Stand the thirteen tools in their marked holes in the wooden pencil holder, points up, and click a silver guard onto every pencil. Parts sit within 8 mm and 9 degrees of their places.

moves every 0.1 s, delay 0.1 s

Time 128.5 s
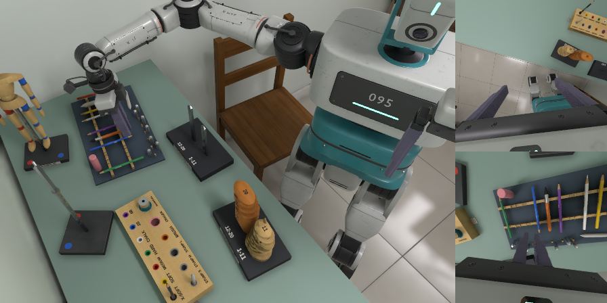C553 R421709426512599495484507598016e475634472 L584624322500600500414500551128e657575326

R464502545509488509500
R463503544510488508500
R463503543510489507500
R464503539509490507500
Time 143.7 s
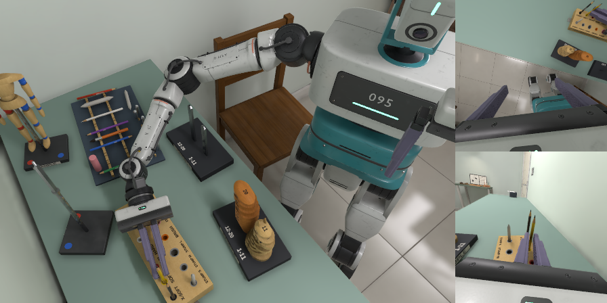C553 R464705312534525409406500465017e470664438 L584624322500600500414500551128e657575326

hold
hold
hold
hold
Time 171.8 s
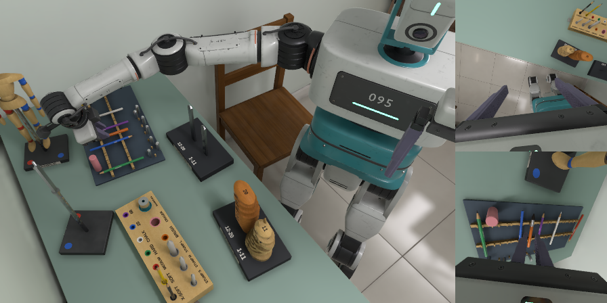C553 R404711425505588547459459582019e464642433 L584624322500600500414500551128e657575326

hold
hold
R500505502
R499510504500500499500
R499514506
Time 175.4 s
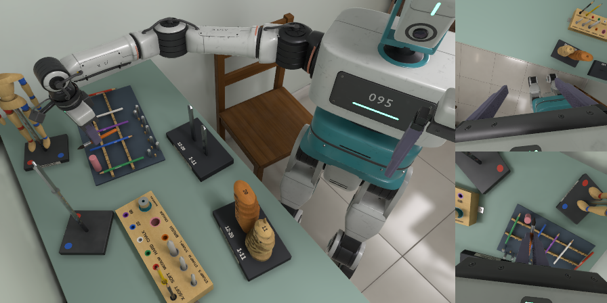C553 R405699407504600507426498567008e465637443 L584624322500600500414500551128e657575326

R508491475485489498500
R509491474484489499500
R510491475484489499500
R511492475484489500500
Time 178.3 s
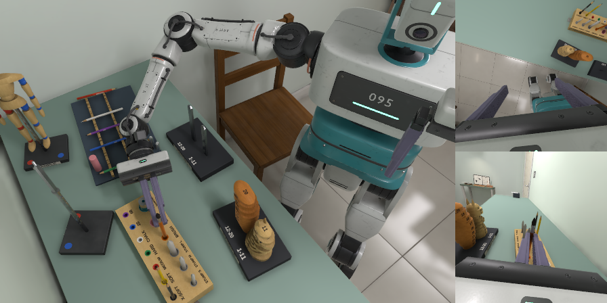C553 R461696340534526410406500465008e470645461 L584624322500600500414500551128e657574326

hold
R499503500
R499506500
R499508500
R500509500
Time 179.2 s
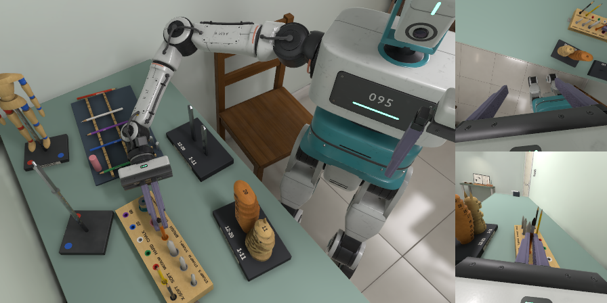C553 R461703340534526410406500465008e469647459 L584624322500600500414500551128e657575326

R500511500
R499508500500500500510
R500505500
hold
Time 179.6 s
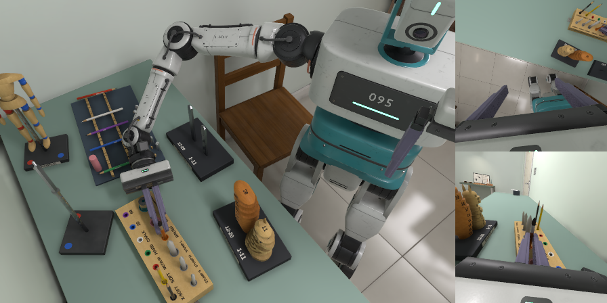C553 R461707340534526410406500465008e469649457 L584624322500600500414500551128e657574326

hold
hold
hold
hold
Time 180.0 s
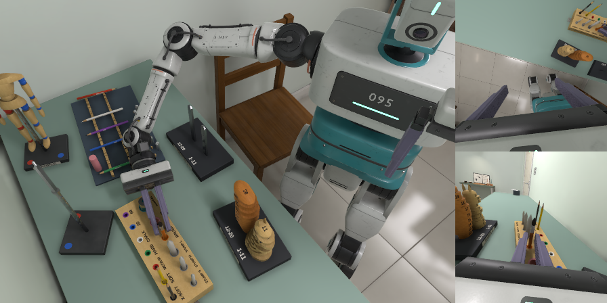C553 R461707340534526410406500465018e469650457 L584624322500600500414500551128e657574326

hold
hold
hold
R497494506
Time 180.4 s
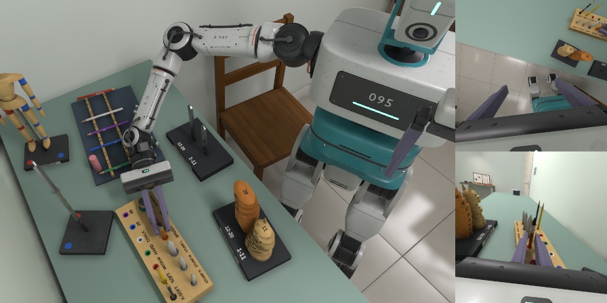C553 R461707340534526410406500465018e469650457 L584624322500600500414500551128e657574326

R493488513
R481487518504501501500
R468489521509502501500
R459493521513503502500
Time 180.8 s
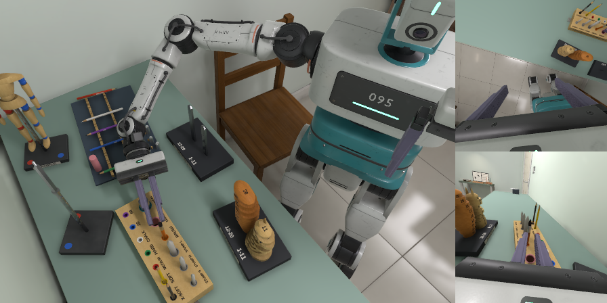C553 R455703346532530410406501466018e470646460 L584624322500600500414500551128e657575326

R455498520516504503512
R455501519517505503500
R457501519517505502500
R461502520518505502500
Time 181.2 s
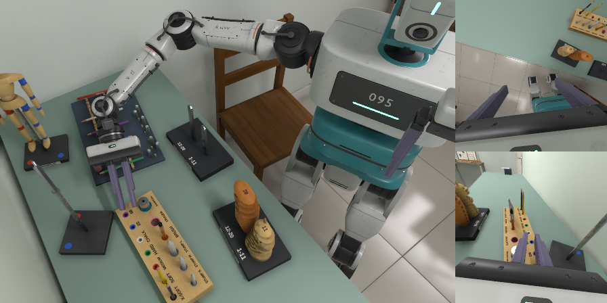C553 R436702355526552418404504473018e469643460 L584624322500600500414500551128e657574326

R463502521518506503500
R466502522517506503500
R468501523517505503500
R471501524518504503500e495493483
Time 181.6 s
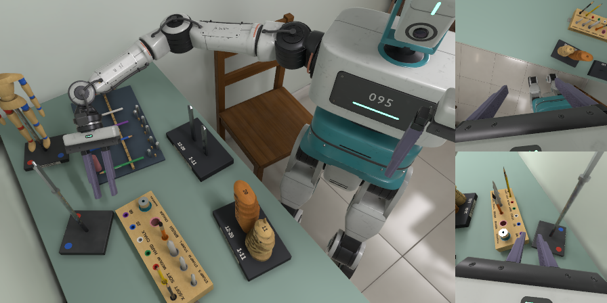C553 R420702364518572433402507482030e468642455 L584624322500600500414500551128e657574326

R474501524518505503500
R477500525517505503500
R480501526518505503500
R482500527518505503500
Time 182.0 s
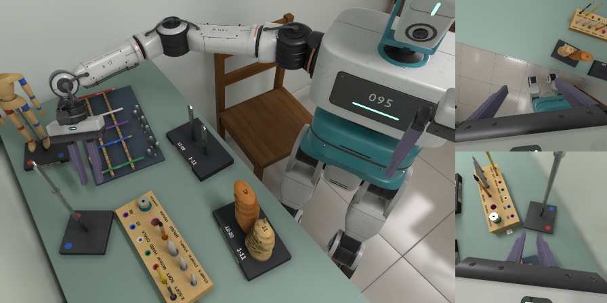C553 R409702375510588453401507491030e466640448 L584624322500600500414500551128e657575326

R485500527517504503500
R488500528517504503500
R490500529518505503500
R493500530518505503500
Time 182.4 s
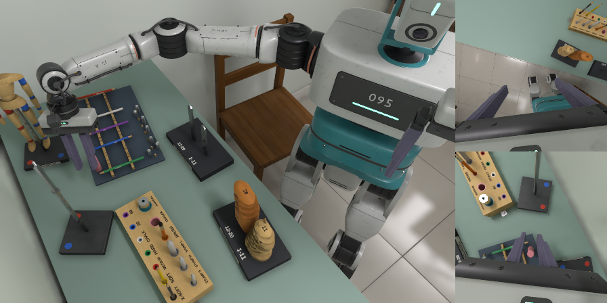C553 R403702388504597477400504499030e465637442 L584624322500600500414500551128e657575326

R496501529517504503500
R498504522512503502500
R500507513507502501500
R500506506
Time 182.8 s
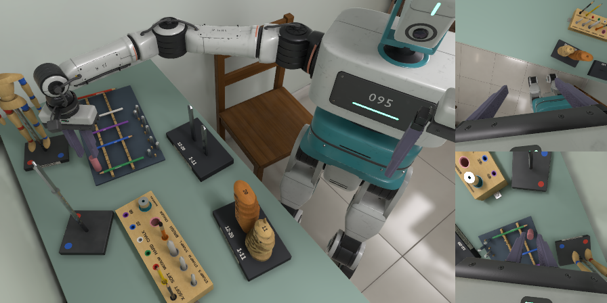C553 R401703398500600498400500506030e465635441 L584624322500600500414500551128e657575326

R500502502501500500500
hold
hold
R500505499
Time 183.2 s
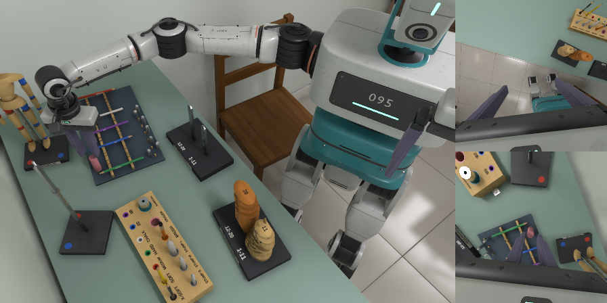C553 R401704399500600500400500506030e465636441 L584624322500600500414500551128e657575326

R501510499501500500500
R501513500
R501514500
R500514500
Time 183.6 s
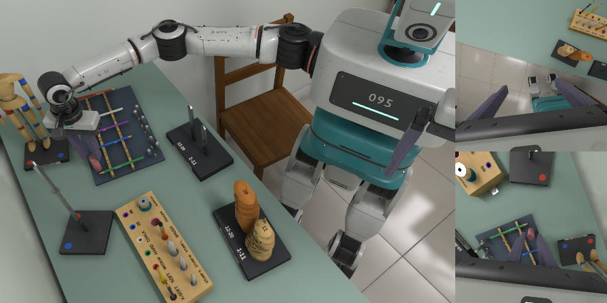C553 R402709399500600501400500506030e465637440 L584624322500600500414500551128e657575326

R500512500
R500508500
R500505500
hold
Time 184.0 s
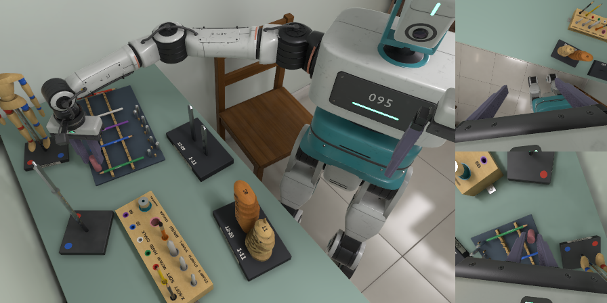C553 R402713399500600500400500506030e465639440 L584624322500600500414500551128e657575326

hold
R500499500500501500495
hold
R500500500
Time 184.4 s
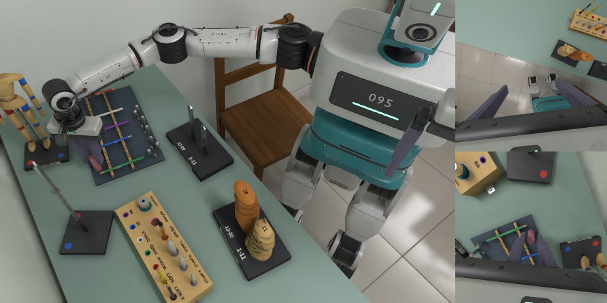C553 R402713399500600500400500507030e465639440 L584624322500600500414500551128e657575326

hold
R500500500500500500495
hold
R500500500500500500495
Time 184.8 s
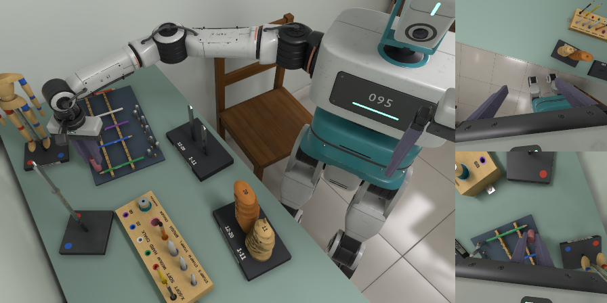C553 R402713399500600500400500507021e465639440 L584624322500600500414500551128e657575326

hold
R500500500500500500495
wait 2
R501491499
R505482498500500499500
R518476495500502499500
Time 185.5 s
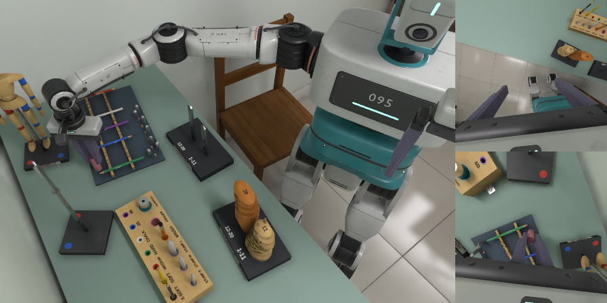C553 R402712399500600500400500507020e465638440 L584624322500600500414500551128e657575326

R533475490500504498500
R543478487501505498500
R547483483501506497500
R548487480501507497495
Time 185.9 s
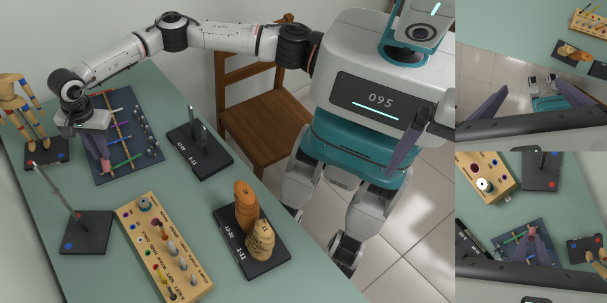C553 R414702395501600501401501512015e466635449 L584624322500600500414500551128e657575326

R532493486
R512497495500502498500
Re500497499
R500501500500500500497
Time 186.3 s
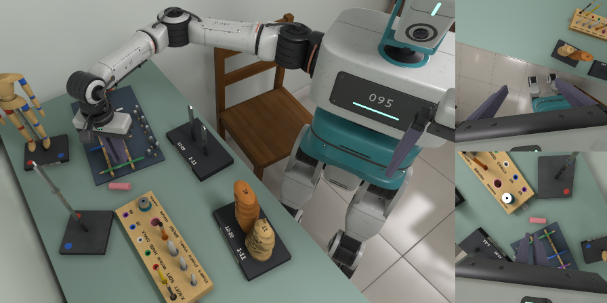C553 R428698390503600502402503518010e466635451 L584624322500600500414500551128e657575326

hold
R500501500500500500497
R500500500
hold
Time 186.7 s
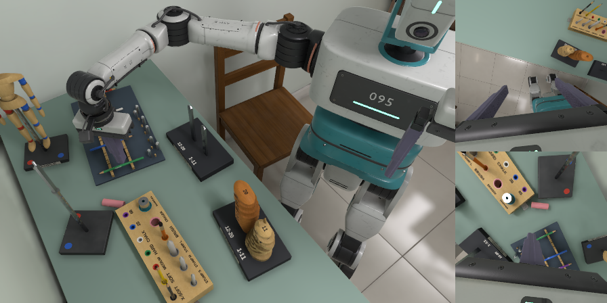C553 R428698390504600502402503518000e466634451 L584624322500600500414500551128e657574326

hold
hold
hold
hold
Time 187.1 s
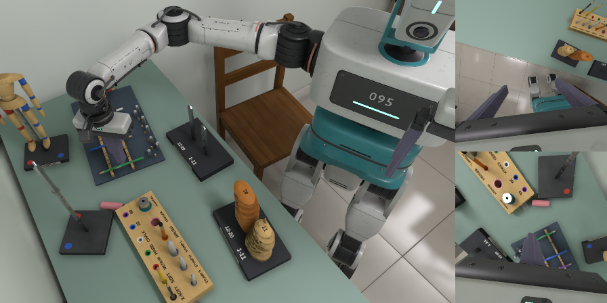C553 R428698390504600501402503518000e466634452 L584624322500600500414500551128e657574326

R497504493497499501540
R493509484494498502540
R489516474490496502540
R486520467487495503540
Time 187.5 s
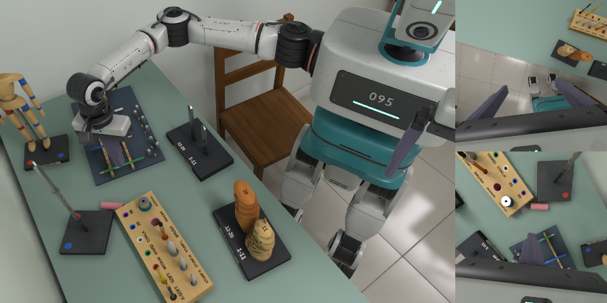C553 R426700387502600497401503517000e466635451 L584624322500600500414500551128e657574326

R485522465486495504540
R486521467486496504540
R490517478491498503529
R496513490496499501500
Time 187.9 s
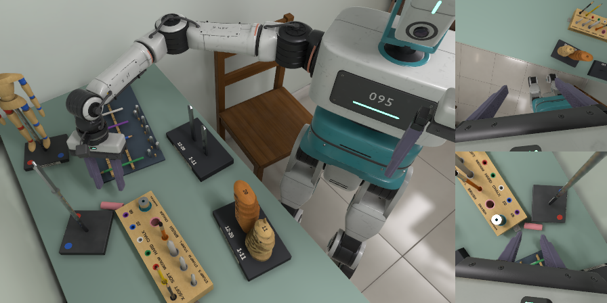C553 R420709372499598478400501509059e466638447 L584624322500600500414500551128e657574326

R499507497
hold
hold
R500506499499500501500
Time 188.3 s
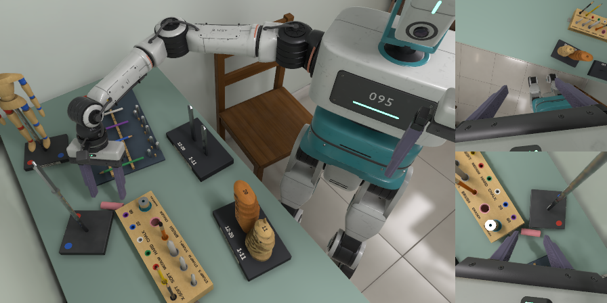C553 R419713370498597475400500508069e465639446 L584624322500600500414500551128e657574326

R500512498
R500516499
R500517498
R500516498
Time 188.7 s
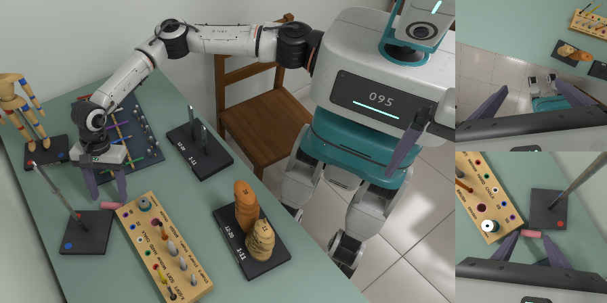C553 R419717369497596474400500509069e465640446 L584624322500600500414500551128e657574326

R500514499
R500510499
R500506499
hold
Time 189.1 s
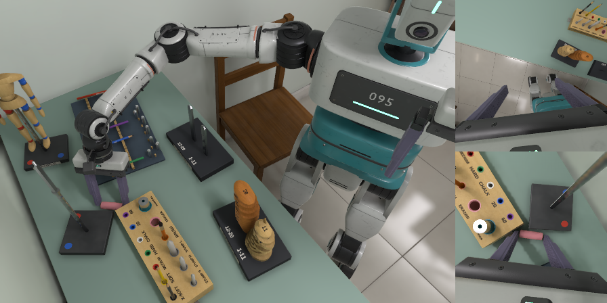C553 R419723368497596474400500508069e465642445 L584624322500600500414500551128e657574326

hold
R499500500500500500495
hold
R500500500
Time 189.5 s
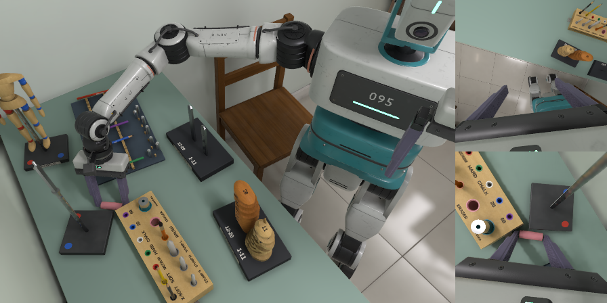C553 R419724368497596474400500508067e465642444 L584624322500600500414500551128e657574326

R500500500500500500495
hold
R500500500500500500495
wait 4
R500496502
R500493505
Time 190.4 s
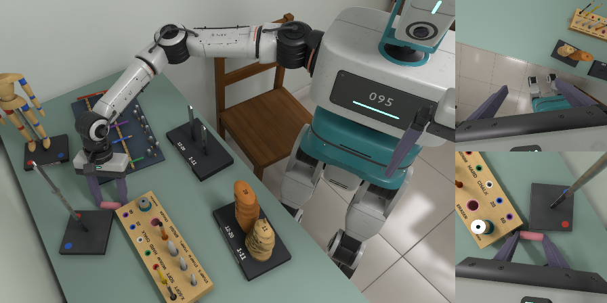C553 R419724368497596474400500508061e465642444 L584624322500600500414500551128e657574326

R500491511
R499493517
R498499520
R499505519
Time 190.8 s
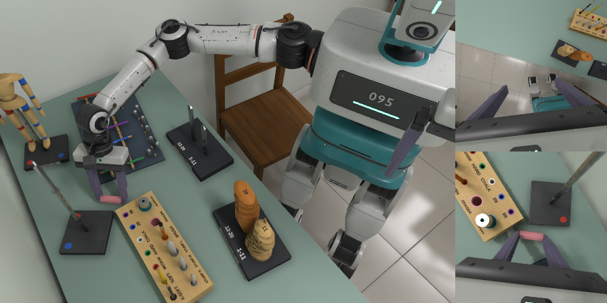C553 R419721373497596474400499509061e466641449 L584624322500600500414500551128e657574326

R500508513
R500508507500500499510
hold
R500502500
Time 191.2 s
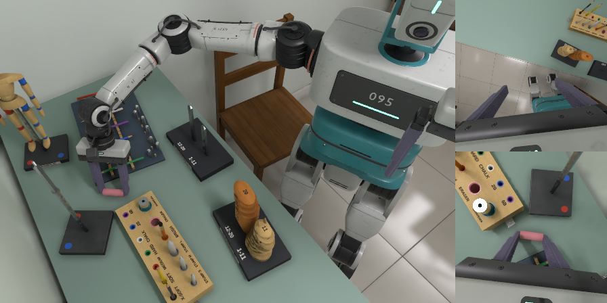C553 R418723379498596474400500508061e467641453 L584624322500600500414500551128e657574326

hold
hold
hold
R500491501501501501500
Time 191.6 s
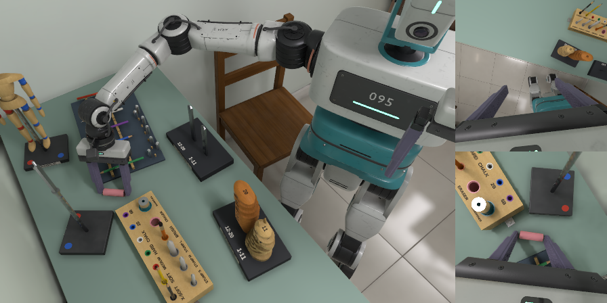C553 R418724379498596474400500508071e467641452 L584624322500600500414500551128e657574326

R501482502501503501500
R502482501502509501500
R503488501503516502500
R504493500503518503500
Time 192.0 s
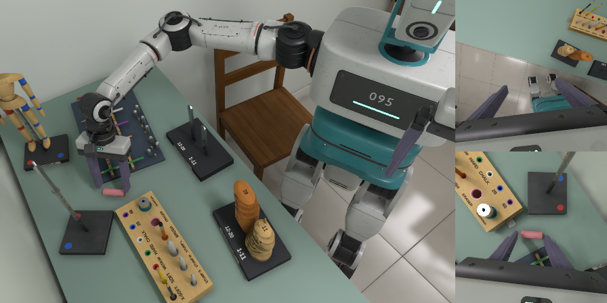C553 R419718379494597476402498518071e467639454 L584624322500600500414500551128e657574326

R504496499502519504495
R504498499502519505500
R504499499501518506500
R503499499500518506500
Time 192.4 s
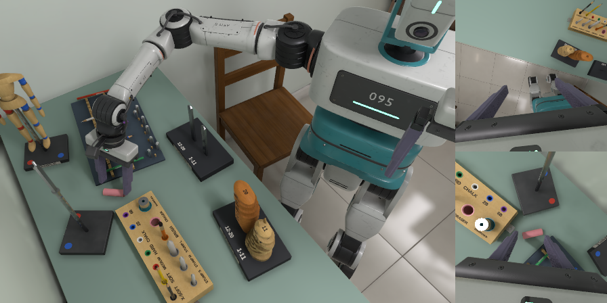C553 R421716379481597483411491545071e468639456 L584624322500600500414500551128e657574326

R503499500500518506500
R503499500500518507495
R503498499499518508500
R503498499497518508495e498498496
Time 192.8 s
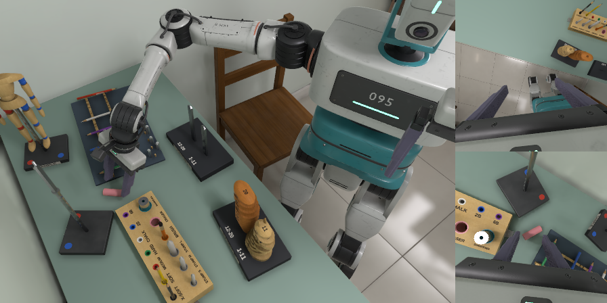C553 R422715379468594490428482567061e468639456 L584624322500600500414500551128e657574326

R503498499497517508500
R503497499496517508495
R503498499496517508500
R503498499495517508495
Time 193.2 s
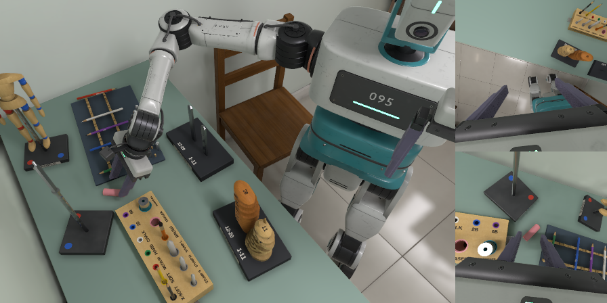C553 R423714378454589495450479584051e467639454 L584624322500600500414500551128e657574326

R503498499494516509500
R503498499493516509495
R503498499493516509500
R503498499492516508495
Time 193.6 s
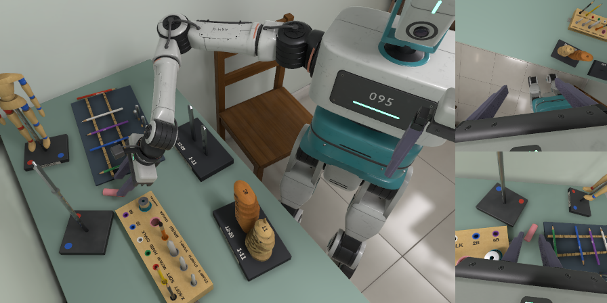C553 R425713378442582500475482595041e467640451 L584624322500600500414500551128e657574326

R503498499492515508500
R502499500491515508495
R502501500491514508500
R501504499493511506500
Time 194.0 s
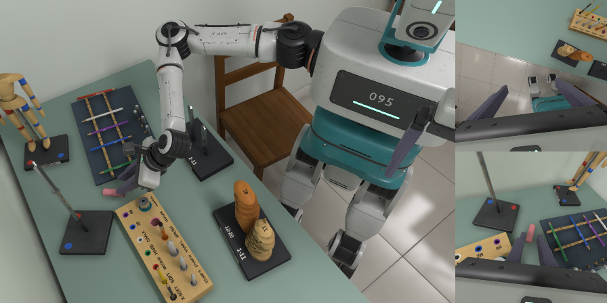C553 R426713378433574504499493600031e466642447 L584624322500600500414500551128e657574326

R500506499495507504500
R499505500
hold
R500500500500500500500
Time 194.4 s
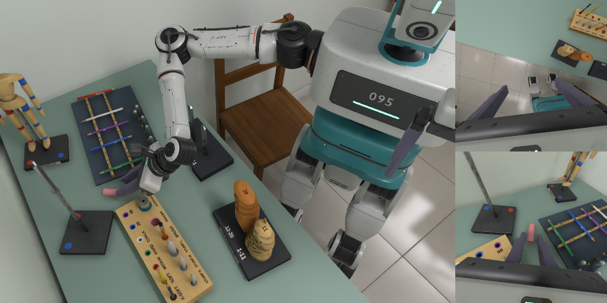C553 R426715377430571506508500600031e466644445 L584624322500600500414500551128e657574326

hold
R500500500
R498504500
R496509501
R496513501
R496514500
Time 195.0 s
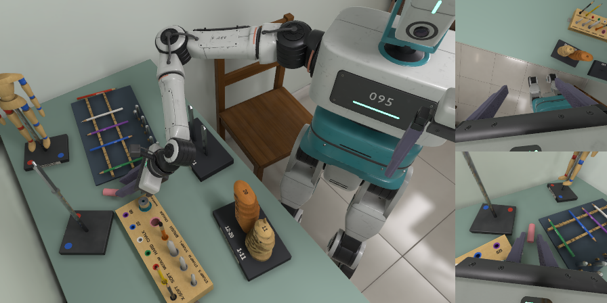C553 R425716378430571506508500600031e466645445 L584624322500600500414500551128e657574326

R496513500e500502495
R497511500e499499496
R498508500e499499497
R499505500e500501499
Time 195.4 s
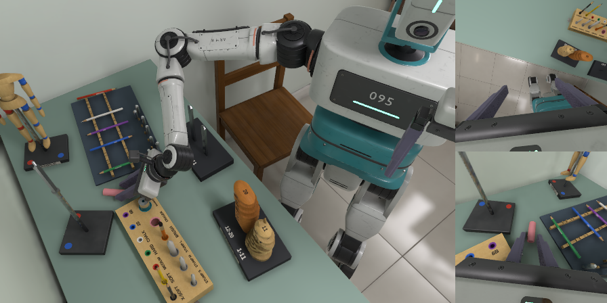C553 R423722378430571506508500600031e465645443 L584624322500600500414500551128e657574326

R499502500e500500499
Re500500499
hold
R500500500500500500495
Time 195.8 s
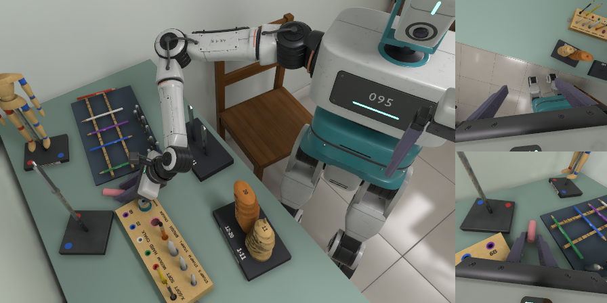C553 R423724378430571506508500600031e465646442 L584624322500600500414500551128e657574326

hold
hold
hold
R500499500500500500495
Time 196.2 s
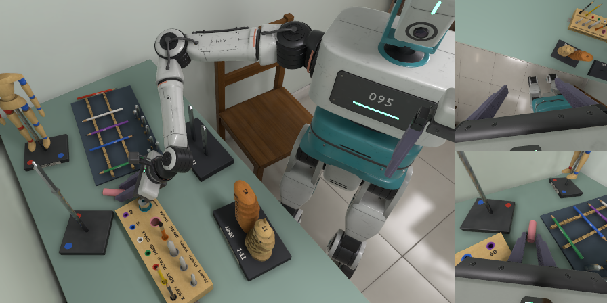C553 R423724378430571506508500600026e465646442 L584624322500600500414500551128e657574326

hold
R500500500500500500495
hold
hold
